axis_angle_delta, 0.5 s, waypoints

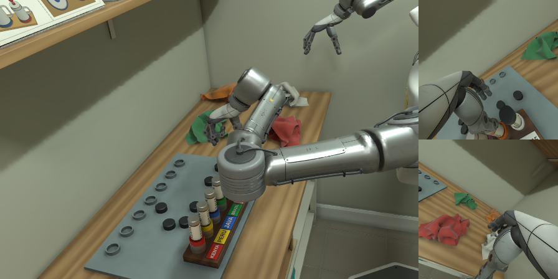R 470 -400 1102, 0 0 -100, 100 0 0, 104, tips 9 -10 133, 25 112 135, 7 113 135, -11 113 131. L 623 146 979, 0 0 -100, -99 -16 0, 52, tips 13 -16 134, 25 -85 136, 6 -85 136, -11 -45 69. Base. Camera 64 1085 1602, 48 -73 -49, -86 -49 -12

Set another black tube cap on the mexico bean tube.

right position: 0.1 0.0 0.0; rotation: -0.95 0.30 -0.06 0.1
left position: 5.7 2.3 -7.0; rotation: 0.04 0.01 1.00 6.1; gripper: 5.3; thumb: 0.0 0.0 0.0; index: 0.0 0.0 0.0; middle: 0.1 0.0 0.0; ring: 0.0 0.1 0.2
base: 0.0 0.0 0.0
